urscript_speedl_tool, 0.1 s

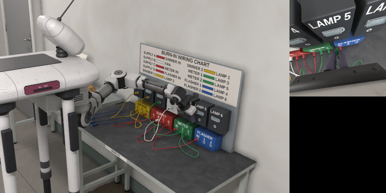R 293 750 1647, 43 82 39, 66 1 -75, 10. Camera 922, 1 35 94, 100 -4 0

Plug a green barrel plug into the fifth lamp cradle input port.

speedl(in_tool([0.029, 0.015, 0.020, 0.00, 0.00, 0.00]), a=5)
rq_move(255)
